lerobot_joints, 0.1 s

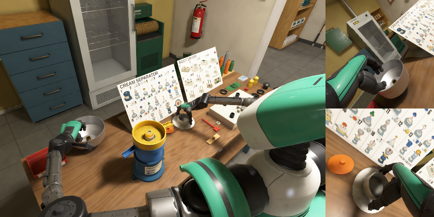R joints 89 23 -105 59 73 -35 30, 696 -94 765, 0 0 -100, 94 34 0, 96, tips 15 -9 124, 24 102 125, 7 102 125, -10 40 66, -22 39 59. L joints 88 83 -96 80 161 -21 -77, 615 485 903, 47 -15 -87, -83 27 -49, 27, tips 15 -26 124, 23 -68 125, 7 -68 125, -10 -40 66, -21 -39 60. Torso joints 219. Camera -80 401 1586, 70 -31 -64, -36 -93 6
{"right_j1.pos": 89.3, "right_j2.pos": 22.8, "right_j3.pos": -105.1, "right_j4.pos": 59.3, "right_j5.pos": 73.2, "right_j6.pos": -34.6, "right_j7.pos": 29.6, "right_grip.pos": 100, "right_thumb_x.pos": 14.7, "right_thumb_y.pos": -9.1, "right_thumb_z.pos": 123.6, "right_index_x.pos": 23.9, "right_index_y.pos": 102.3, "right_index_z.pos": 124.9, "right_middle_x.pos": 6.5, "right_middle_y.pos": 102.4, "right_middle_z.pos": 125.2, "right_ring_x.pos": -9.7, "right_ring_y.pos": 40.5, "right_ring_z.pos": 65.7, "right_little_x.pos": -21.8, "right_little_y.pos": 39.4, "right_little_z.pos": 59.1, "left_j1.pos": 87.5, "left_j2.pos": 83.1, "left_j3.pos": -95.7, "left_j4.pos": 79.8, "left_j5.pos": 161.4, "left_j6.pos": -20.8, "left_j7.pos": -77.3, "left_grip.pos": 28, "left_thumb_x.pos": 15.0, "left_thumb_y.pos": -25.8, "left_thumb_z.pos": 124.1, "left_index_x.pos": 23.5, "left_index_y.pos": -68.1, "left_index_z.pos": 125.0, "left_middle_x.pos": 6.6, "left_middle_y.pos": -67.5, "left_middle_z.pos": 125.0, "left_ring_x.pos": -10.1, "left_ring_y.pos": -40.2, "left_ring_z.pos": 66.2, "left_little_x.pos": -21.5, "left_little_y.pos": -39.1, "left_little_z.pos": 59.7, "t1.pos": 219.4}

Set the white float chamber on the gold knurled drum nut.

{"right_j1.pos": 89.3, "right_j2.pos": 22.7, "right_j3.pos": -105.1, "right_j4.pos": 59.3, "right_j5.pos": 73.1, "right_j6.pos": -34.6, "right_j7.pos": 29.6, "right_grip.pos": 99, "right_thumb_x.pos": 14.8, "right_thumb_y.pos": -9.1, "right_thumb_z.pos": 123.6, "right_index_x.pos": 23.9, "right_index_y.pos": 102.3, "right_index_z.pos": 124.9, "right_middle_x.pos": 6.4, "right_middle_y.pos": 102.9, "right_middle_z.pos": 124.7, "right_ring_x.pos": -9.8, "right_ring_y.pos": 40.5, "right_ring_z.pos": 65.8, "right_little_x.pos": -20.9, "right_little_y.pos": 39.5, "right_little_z.pos": 58.4, "left_j1.pos": 69.4, "left_j2.pos": 82.9, "left_j3.pos": -79.5, "left_j4.pos": 81.5, "left_j5.pos": 166.2, "left_j6.pos": -14.1, "left_j7.pos": -82.5, "left_grip.pos": 28, "left_thumb_x.pos": 14.7, "left_thumb_y.pos": -25.2, "left_thumb_z.pos": 124.0, "left_index_x.pos": 23.5, "left_index_y.pos": -68.3, "left_index_z.pos": 125.3, "left_middle_x.pos": 6.6, "left_middle_y.pos": -67.6, "left_middle_z.pos": 125.0, "left_ring_x.pos": -10.1, "left_ring_y.pos": -40.2, "left_ring_z.pos": 66.3, "left_little_x.pos": -21.3, "left_little_y.pos": -39.1, "left_little_z.pos": 59.8, "t1.pos": 219.4}
